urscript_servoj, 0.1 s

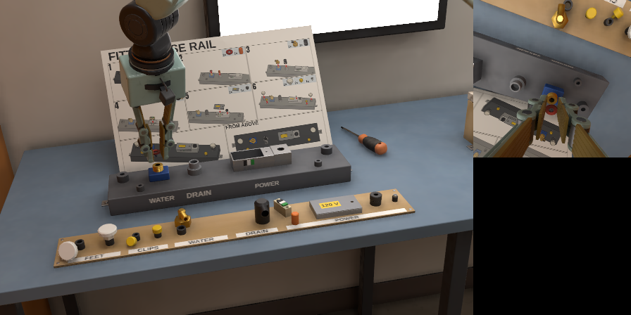R joints 51 50 84 -16 31 41, 623 -798 126, 7 -31 -95, 98 20 1, 21. Torso joints 152. Base. Camera 604 395 677, -12 -89 -45, -98 17 -6
servoj([0.8839, 0.8774, 1.4605, -0.2802, 0.5349, 0.7083])
rq_move(224)
set_torso([0.152])
set_base([0.000, 0.000, 0.0000])

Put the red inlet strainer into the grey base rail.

servoj([0.8813, 0.8864, 1.4556, -0.2935, 0.5382, 0.7200])
rq_move(232)
